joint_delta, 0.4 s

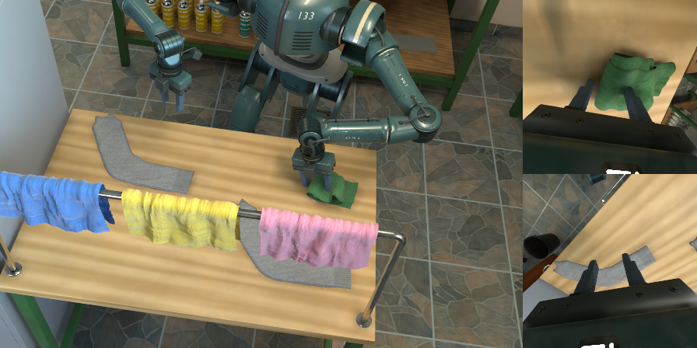R joints 103 44 -93 104 -79 93 -110, 447 -178 974, 0 0 -100, 17 99 0, 44. L joints 74 54 -86 116 72 -99 67, 392 264 822, -3 24 -97, -9 97 24, 56. Torso joints 330. Base. Camera 1440 508 2210, -57 -23 -79, -45 89 7

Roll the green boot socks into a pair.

R500499500499500500500500 L500497494499491491503494 B500500500
